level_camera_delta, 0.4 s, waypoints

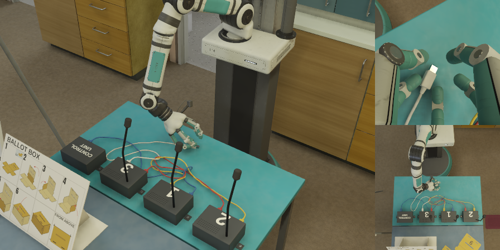R 20 1231 1433, 70 69 -17, -43 22 -87, 48, tips 0 -32 147, 31 -10 146, 19 26 146, -19 26 147, -30 -10 147. Base. Camera 2053, 0 63 78, 100 1 0

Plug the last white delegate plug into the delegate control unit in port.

R501511499500500500491t500505498i494502497m496495497r504494498l507502498 B500500500
